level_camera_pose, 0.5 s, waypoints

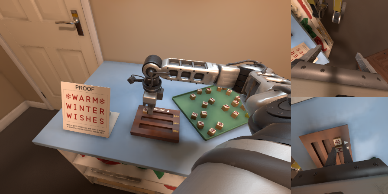R 23 426 379, 0 100 0, 19 0 98, 21. L -298 196 -5, 0 100 0, -79 0 -61, 110. Base. Head -37 43. Camera 473, 0 68 73, 100 0 0
R506607345500600500519500598021 L425549249500600500421500439110 B500500500 E500500

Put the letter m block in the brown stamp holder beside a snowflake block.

R505609345500600500519500598012
